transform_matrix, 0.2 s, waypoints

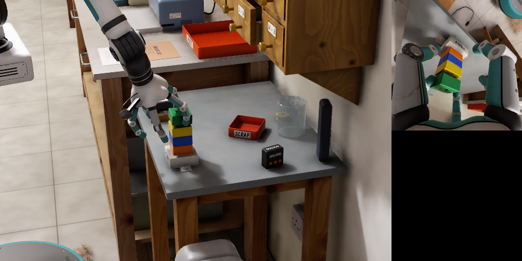R 438 -364 123, 35 10 -93, 34 91 23, 105, tips 0 -61 147, 58 -19 147, 36 50 147, -36 47 147, -57 -18 147. Base. Camera -78 -1810 872, 35 82 -45, 92 -40 -3
matrix: -0.872 0.336 0.354 0.438 0.393 0.914 0.101 -0.364 -0.290 0.228 -0.930 0.123; gripper: 0.105; thumb: 0.000 -0.061 0.147; index: 0.058 -0.019 0.147; middle: 0.036 0.050 0.147; ring: -0.036 0.047 0.147; little: -0.057 -0.018 0.147
base: 0.000 0.000 0.000

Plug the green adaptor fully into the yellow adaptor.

matrix: -0.872 0.337 0.354 0.438 0.394 0.914 0.101 -0.364 -0.289 0.227 -0.930 0.123; gripper: 0.116; thumb: 0.000 -0.065 0.147; index: 0.062 -0.020 0.147; middle: 0.039 0.053 0.146; ring: -0.041 0.052 0.147; little: -0.064 -0.019 0.146
